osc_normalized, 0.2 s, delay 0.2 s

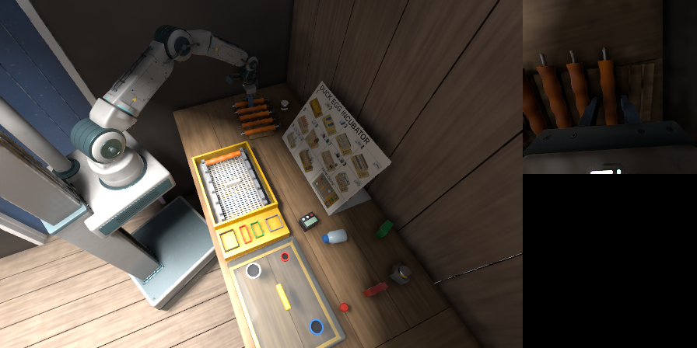R 712 20 26, 0 1 -100, 51 86 1, 39. Base. Camera 24 -708 881, 40 38 -83, 69 -73 0

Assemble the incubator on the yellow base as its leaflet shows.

[-0.002, -0.001, 0.004, 0.000, 0.000, 0.000, 0.76, 0.000, 0.000, 0.000]
